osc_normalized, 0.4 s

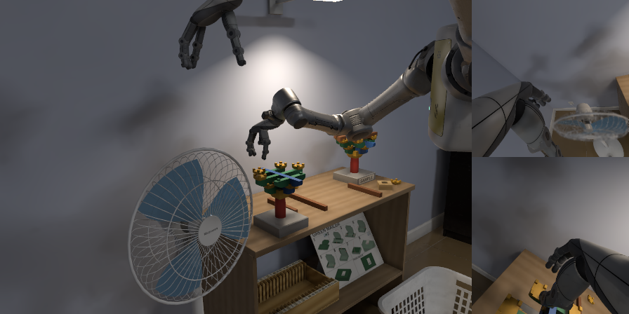R 668 -223 289, 9 5 -99, 83 -55 5, 45, tips 14 20 134, 26 81 135, 7 81 135, -11 44 71. L 600 271 629, 0 0 -100, -100 0 0, 104, tips 9 10 133, 25 -112 135, 6 -113 135, -11 -113 131. Base. Camera 272 1029 629, 35 -90 -26, -94 -35 -5

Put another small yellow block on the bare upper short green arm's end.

[-0.006, 0.002, 0.041, 0.000, 0.000, 0.000, 0.12, 0.000, 0.000, 0.000, 0.000, 0.000, 0.000, 0.000, 0.000, 0.000, 0.000, 0.000, 0.000, 0.000, 0.000, 0.000, 0.000, 0.000, 0.000, -1.00, 0.000, 0.000, 0.000, 0.000, 0.000, 0.000, 0.000, 0.000, 0.000, 0.000, 0.000, 0.000, 0.000, 0.000, 0.000]
